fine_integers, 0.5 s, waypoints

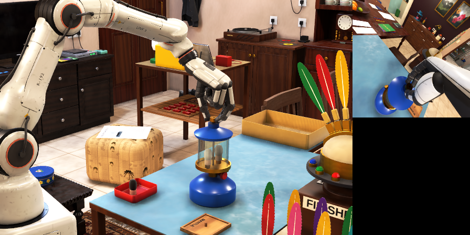R 726 4 1069, 0 1 -100, 57 -82 -1, 17, tips 20 45 176, 35 84 178, 8 83 178, -14 60 80, -31 60 73. Camera -313 -1223 1549, 56 78 -29, 81 -59 0
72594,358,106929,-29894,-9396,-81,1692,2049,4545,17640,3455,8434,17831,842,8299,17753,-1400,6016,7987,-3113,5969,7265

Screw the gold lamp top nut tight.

72625,467,107011,-31481,1505,80,208,2395,6717,16967,3194,7188,17417,805,7380,17350,-1416,6047,7946,-3017,5870,7328
